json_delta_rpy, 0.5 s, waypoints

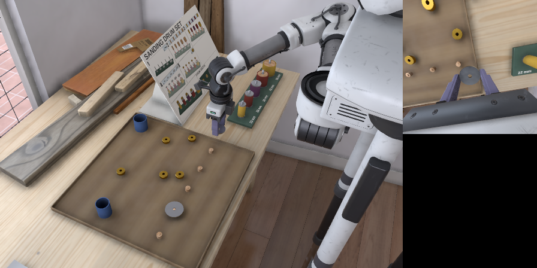R 554 -116 98, -1 1 -100, 6 -100 -1, 46. Base. Camera 195 713 952, 32 -63 -70, -89 -46 1

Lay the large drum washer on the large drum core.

{"arm": {"position": {"x": -4.6, "y": -184.3, "z": 25.8}, "rotation": {"roll": -0.6, "pitch": -0.2, "yaw": 0.0}, "grip": 0.33}}
